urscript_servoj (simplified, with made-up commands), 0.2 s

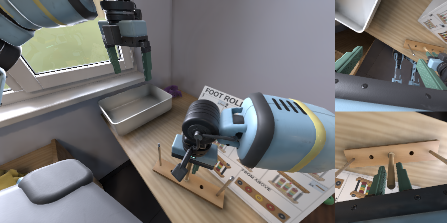R joints 132 4 -95 103 -82 83 -91, 396 59 867, -1 0 -100, -14 99 0, 22. L joints 163 51 -98 97 -61 110 -130, 458 296 1117, 0 0 -100, 0 -100 0, 110. Torso joints 324. Base. Head 28 39. Camera 216 41 1236, 68 37 -63, 48 -88 0
right: servoj([2.2956, 0.0772, -1.6661, 1.7964, -1.4316, 1.4544, -1.5826])
right: rq_move(204)
left: servoj([2.8486, 0.8986, -1.7030, 1.7015, -1.0643, 1.9270, -2.2741])
left: rq_move(0)
set_torso([0.324])
set_base([0.000, 0.000, 0.0000])
set_head([0.4963, 0.6789])

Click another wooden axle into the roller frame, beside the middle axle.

right: servoj([2.2970, 0.0794, -1.6617, 1.7968, -1.4279, 1.4555, -1.5843])
